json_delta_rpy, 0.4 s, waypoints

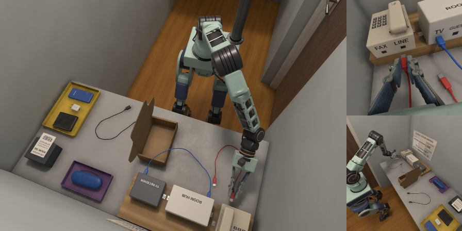R 681 265 84, 82 -7 -57, -8 -100 0, 15. Base. Camera 888 78 1173, -42 -14 -90, -26 97 -3

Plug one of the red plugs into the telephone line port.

{"arm": {"position": {"x": 29.2, "y": -6.4, "z": 3.0}, "rotation": {"roll": -0.5, "pitch": -0.2, "yaw": -0.4}, "grip": 0.00}}
